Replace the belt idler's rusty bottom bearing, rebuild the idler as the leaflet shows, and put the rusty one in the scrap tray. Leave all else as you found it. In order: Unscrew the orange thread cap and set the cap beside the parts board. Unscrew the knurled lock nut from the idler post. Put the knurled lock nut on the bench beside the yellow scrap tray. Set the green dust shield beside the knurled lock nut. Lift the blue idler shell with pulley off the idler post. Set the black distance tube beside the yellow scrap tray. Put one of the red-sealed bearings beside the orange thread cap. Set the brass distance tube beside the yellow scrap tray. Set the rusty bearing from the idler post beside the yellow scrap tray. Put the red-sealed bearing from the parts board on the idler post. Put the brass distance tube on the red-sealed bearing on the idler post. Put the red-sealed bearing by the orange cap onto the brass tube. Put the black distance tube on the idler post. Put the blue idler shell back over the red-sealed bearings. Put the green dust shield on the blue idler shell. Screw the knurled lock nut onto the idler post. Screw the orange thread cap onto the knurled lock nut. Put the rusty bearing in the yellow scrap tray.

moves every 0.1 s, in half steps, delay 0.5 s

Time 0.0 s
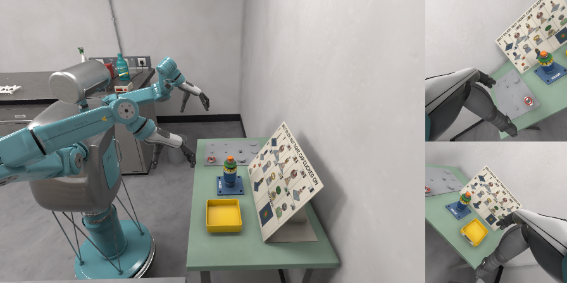C532 R467608391500600500599500513096t515488623i521606624m504606625e386569343 L477608496500600500401500487096t515512623i521394624m504394625e428604546

hold
R500496500 L500496500
R498488501e497490499 L497488499e496490497
R497476499e496478500 L497476499e493480495
R497466499e494464501 L497464499e489470492
R497458499e495456503 L497458499e490464490
R500450500e493452504 L498450501e489460488
R500448500e494452506 L500450500e489460488
R500454500499500498500e493454504 L500454500501500497500e490460490
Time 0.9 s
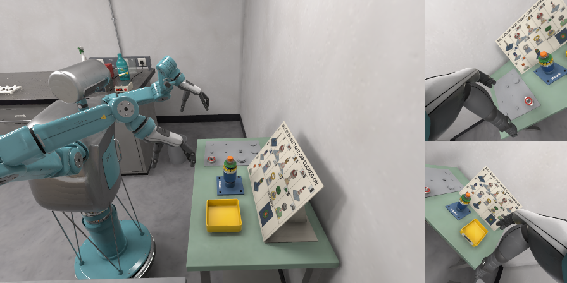C532 R467605391500600500599500513096t515488623i521606624m504606625e386566343 L477605496500600500401500487096t515512623i521394624m504394625e428602545

R500462500e494456501 L500462500e489464492
R500458500e495454503 L500458500500500500500e489462492
R500460500e495454503 L500458500e488460490
R500460500e495454503 L500458500e489460492
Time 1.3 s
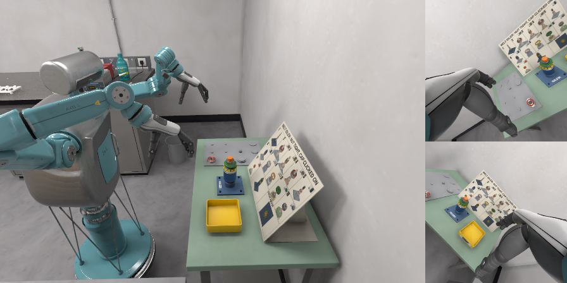C532 R467595391500600500599500513096t515488623i521606624m504606625e384556344 L476595496500600500401500487096t515512623i521394624m504394625e425593543

R500460500e496456502 L500462500e490462494
R500458500e497456504 L500460500e489462492
R500460500e497456504 L502460499e491462491
R500458500e497456504 L502458499e491460491
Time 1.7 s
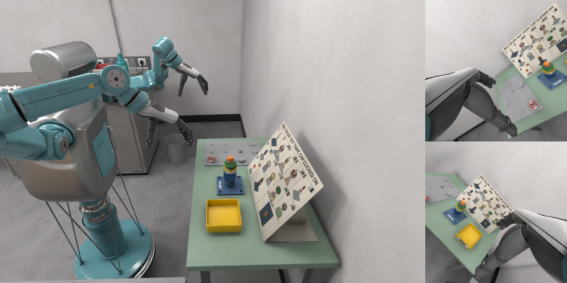C532 R467585391501600500599499513096t515488623i521606624m504606625e383547345 L476585496500600500401500487096t515512623i521394624m504394625e423585541

R500462500e497456504 L500462500e490462494
R501460502e497456504 L500460500e490462494
R502460499e499456503 L501460502e492462493
R502458499e499454503 L501458502e491460491
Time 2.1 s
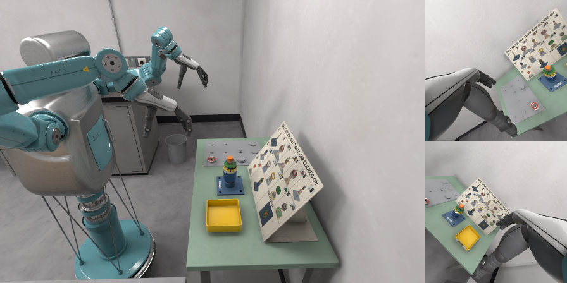C532 R467577391501600500599499513096t515488623i521606624m504606625e383537346 L476577496501600500401501487096t515512623i521394624m504394625e421576539

R500458500e499454503 L502458499e493458490
R501456502e497454504 L502456499e493458490
R503458501e499456503 L500460500e494462492
R502460499501500502500e499456503 L500460500e494464492
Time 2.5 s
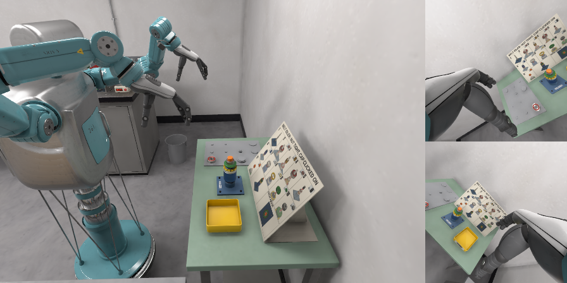C532 R467568391501600500599499513096t515488623i521606624m504606625e382527347 L477569496500600500401500487096t515512623i521394624m504394625e419568537

R500464500e500458500 L503464501e495466491
R500472500e500462500 L502472499e495472491
R502484499e502476499 L500484500e498486492
R502494499 L500494500e501498493
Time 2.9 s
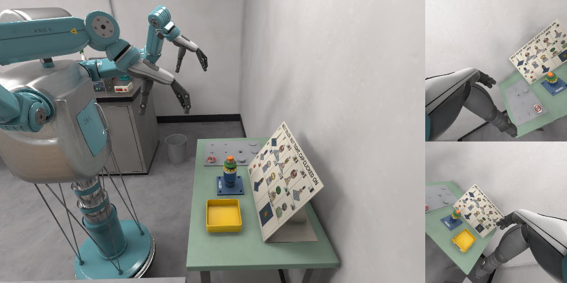C532 R467559391501600500599499513096t515488623i521606624m504606625e382518347 L477560496500600500401500487096t515512623i521394624m504394625e417559535

L503500501
hold
hold
hold
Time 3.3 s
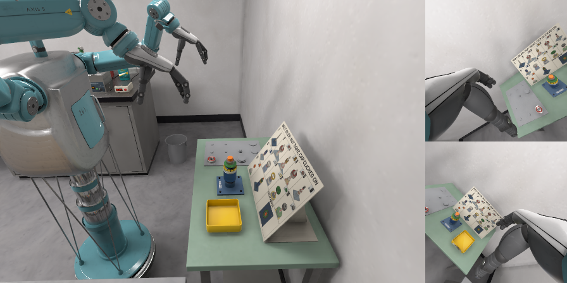C532 R467553391500600500599500513096t515488623i521606624m504606625e382510348 L477554496500600500401500487096t515512623i521394624m504394625e416553534

B501500500
B508497496
B520490490
B533484484
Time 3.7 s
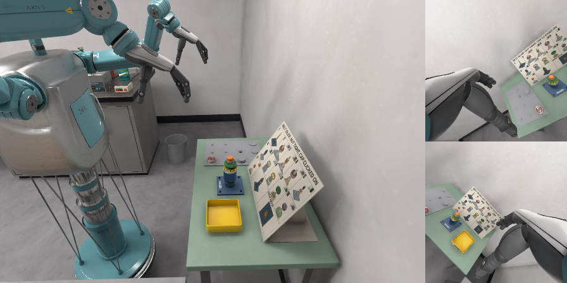C532 R467553391500600500599500513096t515488623i521606624m504606625e382510347 L477554496500600500401500487096t515512623i521394624m504394625e416554533

B543479480
B549476477
B551475476
B548477478
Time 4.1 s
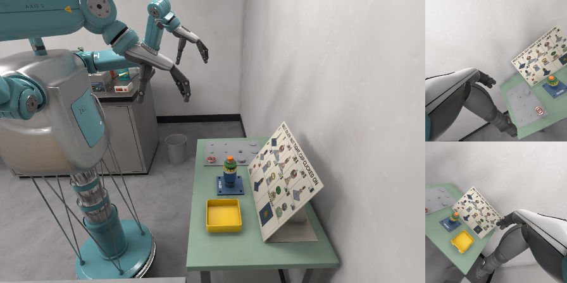C532 R469552389500600500599500512096t515488623i521606624m504606625e385510346 L481553494501600500401501488096t515512623i521394624m504394625e422554531

B540481481
B529486486
L493496504500500500500 B515493492
hold
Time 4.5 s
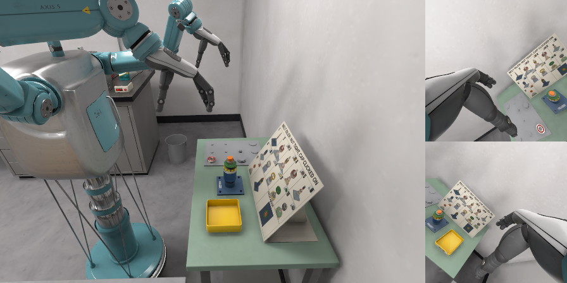C532 R487553372500600500600500505096t515488623i521606624m504606625e399510335 L506554476500600500400500495096t515512623i521394624m504394625e448554518

hold
hold
hold
hold
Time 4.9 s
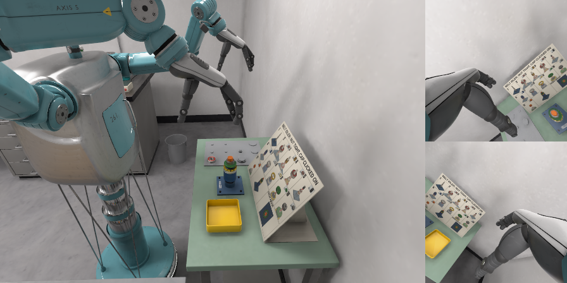C532 R498554360500600500600500500096t515488623i521606624m504606625e408510328 L521554463500600500400500499096t515512623i521394624m504394625e465554508

hold
hold
R500520516500496500500t500502501i500498501m500497500 L492522506500504500500t500498501i500502501m500503500e498512526
R504544532500492500500t500508501i500492501m500492500 L488550511500508500500t500492501i500508501m500508500e496524552
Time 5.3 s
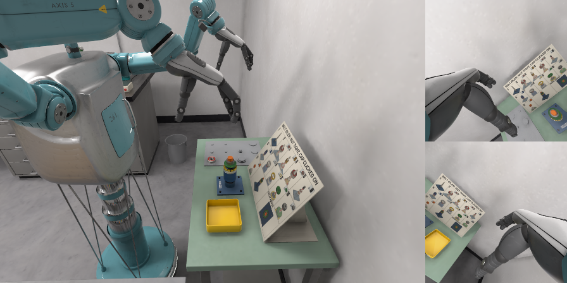C532 R497553361500600500600500500096t515488623i521606624m504606625e407510328 L520553464500600500400500499096t515512623i521394624m504394625e464554508

R507568551500488500500t500511501i500489501m500488500 L481578519500512500500t500489501i500511501m500512500e490540574
R506580562500486500500t500512500i500487500m500488500 L474596523498516501500t500488500i500513500m500512500e483552579
R505588568500486500500t500512500i500489500m500488500 L471602522498518501500t500488500i500511500m500512500
R505590568500484500500t500512500i500489500m500488500 L471604522499518503500t500488500i500511500m500512500
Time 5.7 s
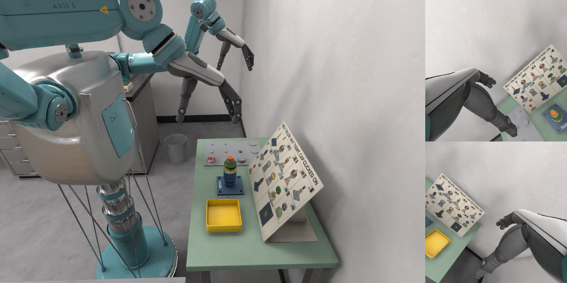C532 R497555362500600500600500501096t515488623i521605624m504606625e408510328 L519555464500600500400500501096t515512623i521395624m504394625e464554510

R506588567502484499500t500513500i500488500m500488500e557516517 L471604522501518502500t500487500i500512500m500512500
R506588567502484499500t500504500i500499500m500499500e564534509 L471604522500518500500t500496500i500502500m500501500
R506588567502484499500t500509500i500495500m500498500e567542511 L471602522498518501500t500491500i500505500m500502500
R506588567500484500500t500502500m500496500e569550515 L471602522498518501500t500498500m500504500
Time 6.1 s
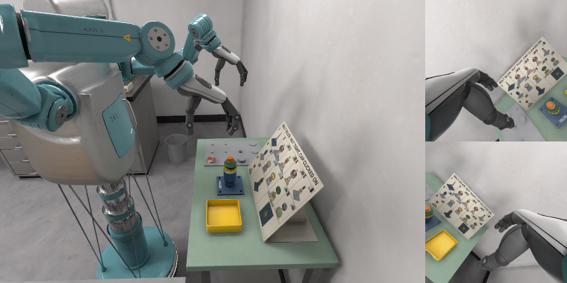C532 R498571374500600499599500511073t515503624i521590625m504591625e415510331 L514574469501600500401501511073t515497624i521410625m504409625e461565526

R506588567500486500500t500503500i500496500m500497500e570548524 L472602524500518500500t500497500m500503500
R506588567502486499500t501510499i500492499m500494499 L473600521500518500500t500491499i500508499m500506499e447556537
R506588567502484499500t500501500i500498500m500499500 L478580519499514503500t500499500i500501500m500501500
R505586563502484499500t500498500i500501500m500499500 L484556513499510503500t500502500i500499500m500501500
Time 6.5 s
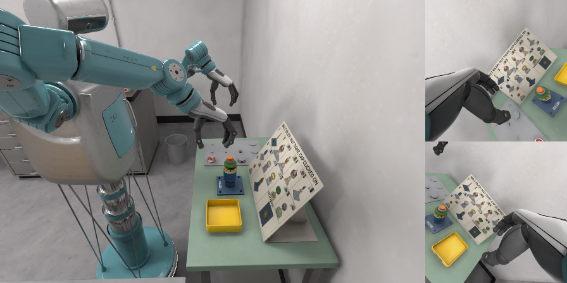C532 R500592390500600500597500524053t515514624i521581626m504583625e428515335 L507599474500600500403500526052t515486624i521419626m504417625e453581537

R505568552501488497500 L492530506500504500500
R504548537501492497500 Li500498500
R502526517
R500510504500498500500 L500500500
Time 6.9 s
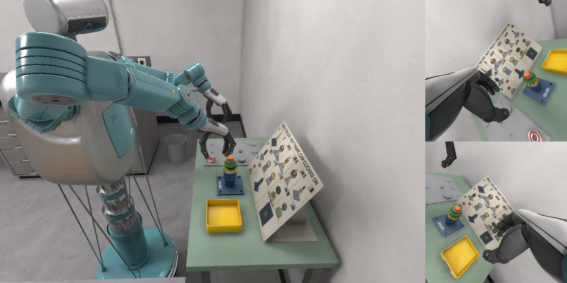C532 R501609403499600500594501533041t516521624i521575625m504578625e443525342 L503616478500600500407500536041t515480624i521425625m504422625e443592545

hold
hold
hold
R502500499
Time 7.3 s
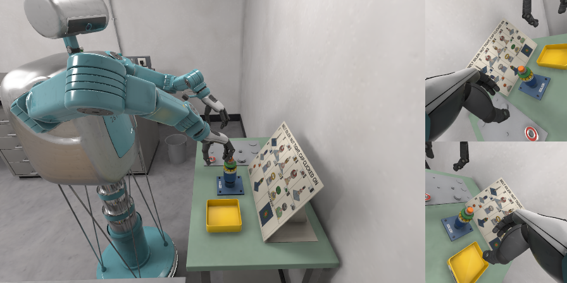C532 R502620411500600500592500539047t515516624i521578625m504578625e450532347 L502620479500600500407500538048t515485624i521422625m504422625e441593547

hold
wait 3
R501496493496500497500
R501490477490498494500
R502482461482496492500e484486483
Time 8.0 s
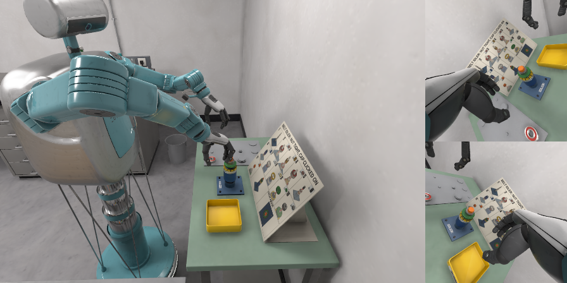C532 R502620411500600500592500540048t515516624i521578625m504578625e450532347 L502620479500600500407500538048t515485624i521422625m504422625e441593547

R500474445476494488500
R499464430469494485500
R496456416461494482500e462468471
R492446404454494482500e454468466
R484436395449494482500e447468465
R477426390445494482500e437466463
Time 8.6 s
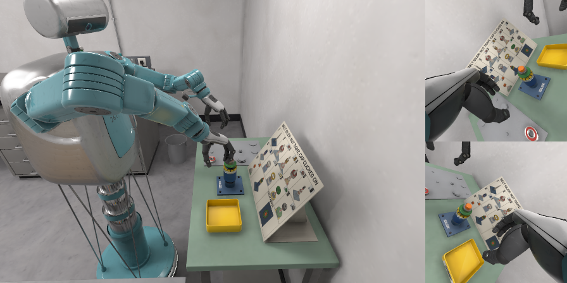C532 R503617405505599490591499541048t515516624i521578625m504578625e447529345 L502620479500600500407500538048t515485624i521422625m504422625e441593547

R467420388440496482500e432470462
R455414390437498484500e426476460
R444412392439502487500e423486457
R430424390447512494500e418500453
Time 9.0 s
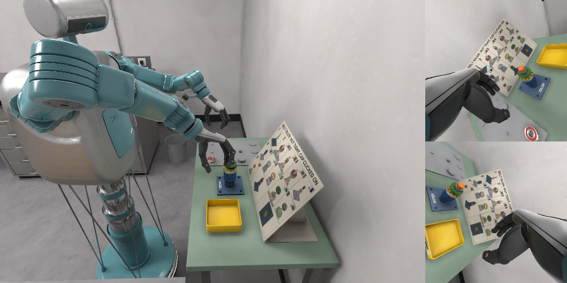C532 R502607385519591463589501546048t515515624i521578625m504578625e437522337 L502620479500600500407500538048t515485624i521422625m504422625e441593547

R413456388468528504500e416526445
R408504395499542514500
R422544422526544518500
R449564455541534517500
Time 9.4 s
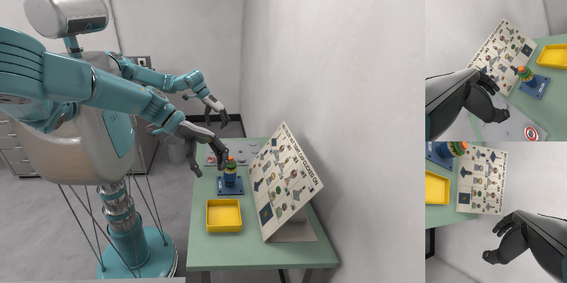C532 R492586358531561427588511546048t515515624i521578625m504578625e421518328 L502620479500600500407500538048t515485624i521422625m504422625e441593547

R473568483546524514500e464606463
R488568504547514511500e477614474
R499566519546508509500
R505560531546504505500e490608494
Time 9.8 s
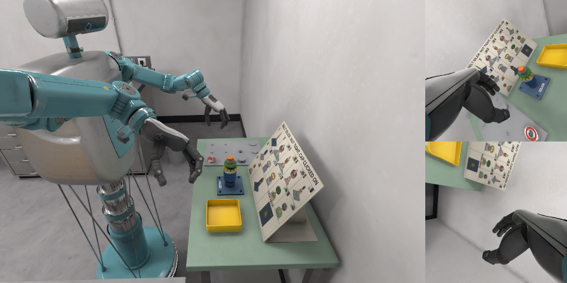C532 R475583338511556418595519526048t515515624i521578625m504578625e404529316 L502620479500600500407500538048t515485624i521422625m504422625e441593547

R509556543543500504500e496614502
R517548552542496502500e507610512
R525538555538492498500e510598519
R526532557535490497500e510588522
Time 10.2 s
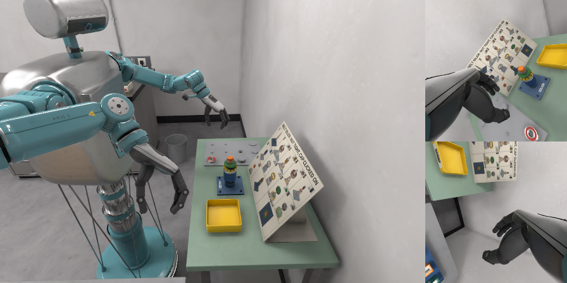C532 R470600338493583444596521519048t515515624i521578625m504578625e397552309 L502620479500600500407500538048t515485624i521422625m504422625e441593547

R525526555531490495500e515576528
R526518552527490495500e514566526
R524514549522492495500e517556527
R518510542519492497500e515546524
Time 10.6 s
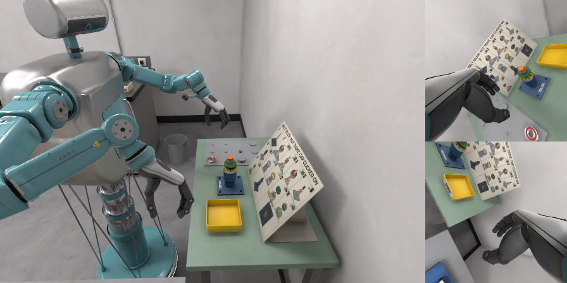C532 R472610347493595468595516526048t515515624i521578625m504578625e398575311 L502620479500600500407500538048t515485624i521422625m504422625e441593547

R514508535516494496500e511536521
R511504526512496496500e509526516
R507502517508496498500e506516511
hold
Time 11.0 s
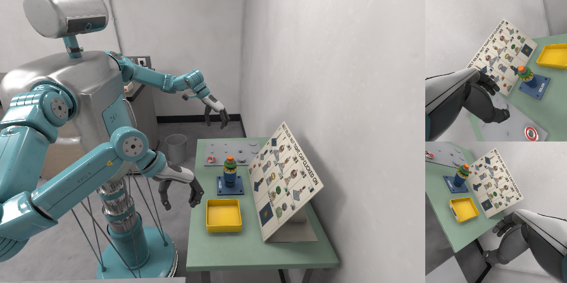C532 R478615359497599489593506535048t515515624i521578625m504578625e401589317 L502620479500600500407500538048t515485624i521422625m504422625e441593547

hold
hold
R511502524 L507506480t500499500
R525504550 L517514459t500494500i500503500m500502500
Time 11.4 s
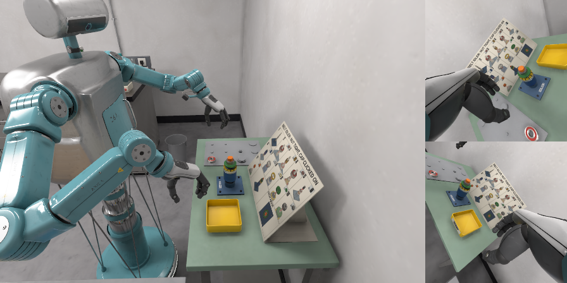C532 R481616367500600500592500540048t515515624i521578625m504578625e404595320 L502620479500600500407500538048t515485624i521422625m504422625e441593547

R538506575 L529524437t500498500i500502500
R545508592 L537528421t500494500i500504500m500502500
R546508602 L538530414t500501500i500501500
R546508602499502498500 L538530414i500499500
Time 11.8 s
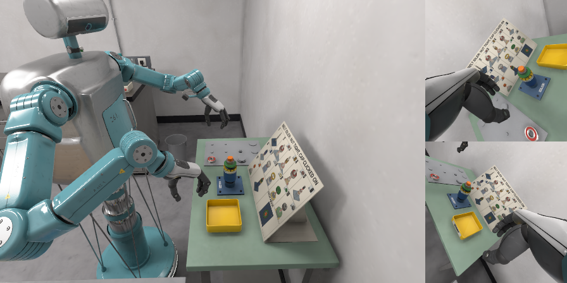C532 R481616368500600500592500540048t515515624i521578625m504578625e405596321 L502620478500600500407500538048t515485624i521422625m504422625e442594545

R546508602 L537532417
R544508599 L532536424i500499500
R536506580 L524544447
R526504557 L513548470
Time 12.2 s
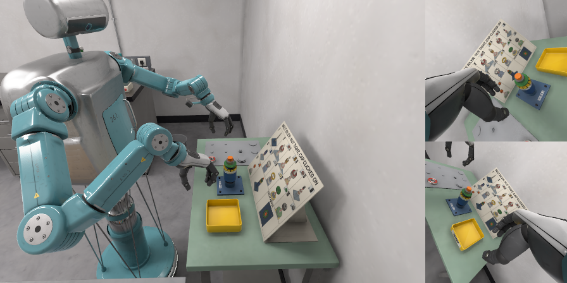C532 R490618384500600500592500540048t515515624i521578625m504578625e422603333 L508625464499600500407499538041t515480624i521425625m504424625e448596531

R513502529 L505544488
R506500511 L500534496
L500518500
L500508500
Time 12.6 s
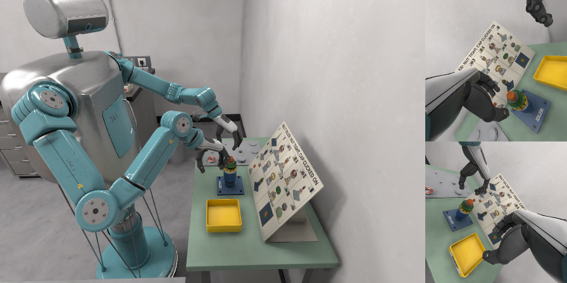C532 R499620405500600499592501539048t515515624i521578625m504578625e436606350 L515633447499600500407499538043t515482624i521424625m504424625e452598515

hold
L500502500
L500500500500502500500
hold
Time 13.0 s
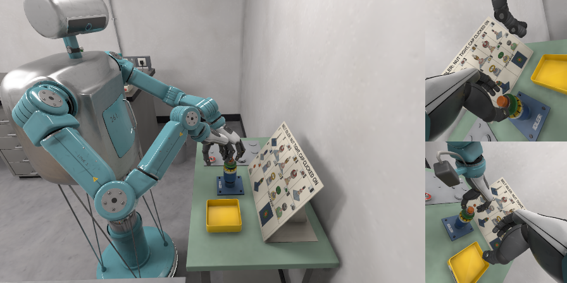C532 R502620411500600499592500539048t515515624i521578625m504578625e438606353 L516641445500600500407500538043t515482624i521424625m504424625e451600513

hold
hold
Rt500499500i500501500m500501500 Lt500495500i500506500m500505500
R500498500 Lt500489500i500511500m500511500
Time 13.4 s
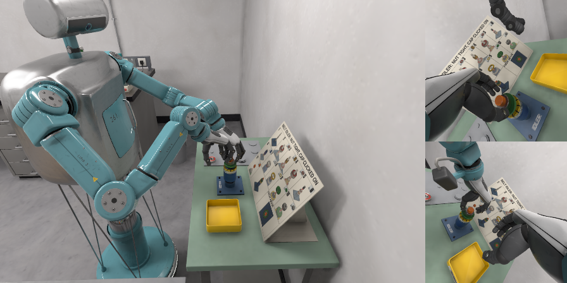C532 R502620411500600500592500539048t515515624i521578625m504578625e438606353 L516642445500600500408500538043t515482624i521424625m504424625e451600513

Lt500488500i500512500m500512500
R500500500 Lt500489500i500512500m500512500
R500502500 Lt500491500i500506500m500505500
Lt500502500i500501500m500505500
Lt501492497i500506497m500502498
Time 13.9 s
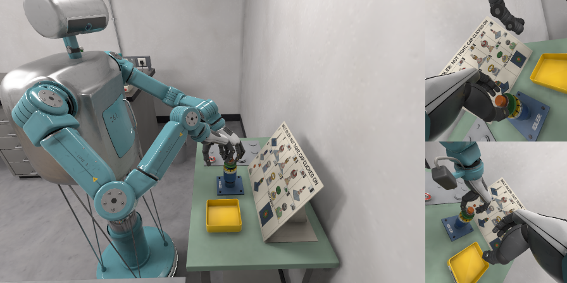C532 R502620411500600500592500539049t515515624i521579625m504579625e438606353 L516641445500600500408500539034t515478624i521429625m504429625e451600513

Lt502482493i499513495m500506497
L500498500t503474490i499517493m500508496
L500492500i499516494
L500488500t502476491i499517494
R499500503 L500482500e506488503
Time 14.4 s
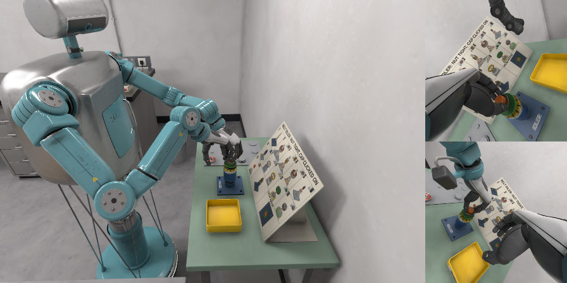C532 R502620411500600500592500539049t515515624i521579625m504579625e438606353 L516641445500600500408500539019t515472625i521437626m504438626e451600513

R504506516500504500500 L497466504e509482509
R512512530500508500500 L491462509
R516514539500510500500 L479468525
R516514539500510500500 L464480539
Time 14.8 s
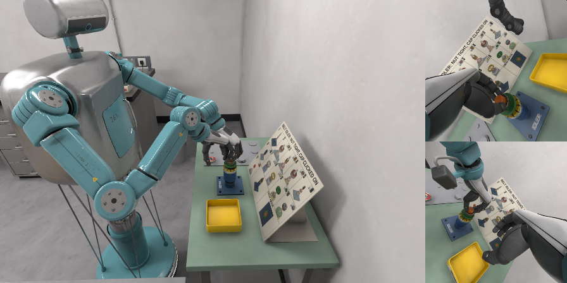C532 R502620411500600500592500539049t515515624i521579625m504579625e438606353 L516640445500600500408500539015t515469624i522438625m504439625e451600513

R515514540500510500500 L445498559
R515514540500510500500 L433514570
R516514542500510500500 L432536573
R516514542499510498500 L438552570
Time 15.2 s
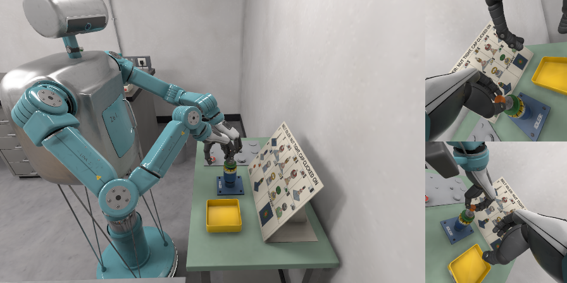C532 R504622416500600500594500535049t515515624i521579625m504579625e440607358 L514634447500600500408500539015t515469624i522438625m504439625e452598517

R516514539499510498500 L442568561
R516514539502510499500 L449578552
R515514540502510499500 L457588543e445516541
R515516540500510500500 L465594537e451516531
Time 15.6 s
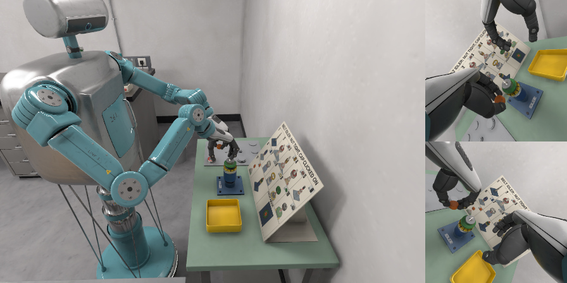C532 R508625425499600500596501528049t515515624i521579625m504579625e443608366 L501636461501600500408501539015t515469624i522438625m504439625e443602533

R516516539500510500500 L474596528e458520516
R516516539500510500500 L481594519
R514520535499510498500 L490582510
R513528532499510498500 L496568505
